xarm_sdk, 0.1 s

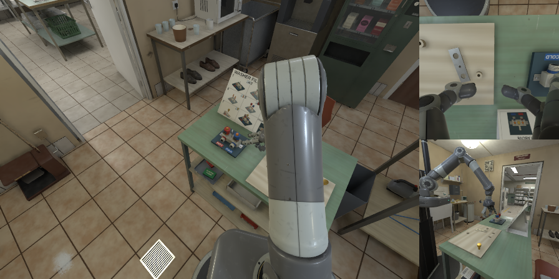R 581 32 123, 0 0 -100, 50 87 0, 44, tips 0 -35 158, 30 121 160, 0 32 160, -30 125 157. Base. Camera 13 176 878, 61 16 -78, 25 -97 0
arm.set_servo_cartesian([581.4, 32.0, 123.4, 179.9, -0.1, 150.2])
arm.set_gripper_position(244)
arm.move_thumb(0.0, -34.8, 158.2)
arm.move_index(30.3, 120.9, 160.3)
arm.move_middle(0.0, 32.2, 160.4)
arm.move_ring(-30.3, 124.5, 157.2)
base.move(0.0, 0.0, 0.0)

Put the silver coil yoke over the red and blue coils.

arm.set_servo_cartesian([555.8, -8.6, 104.3, 179.9, -0.1, 158.7])
arm.set_gripper_position(246)
arm.move_thumb(0.0, -34.7, 158.3)
arm.move_index(30.3, 124.6, 156.8)
arm.move_middle(0.0, 32.3, 160.3)
arm.move_ring(-30.3, 124.4, 157.3)
base.move(0.1, 0.0, 0.0)
